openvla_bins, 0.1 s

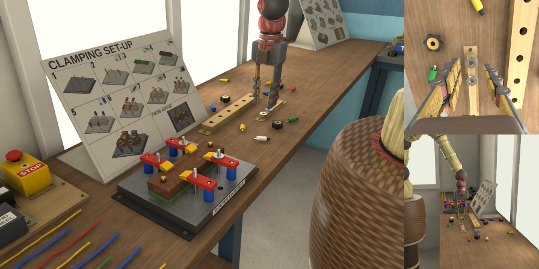R 195 -110 1010, 1 87 49, -81 -28 52, 38. Base. Camera 460, -1 -87 -49

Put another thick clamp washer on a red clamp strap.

128 129 129 128 128 128 73 128 128 128
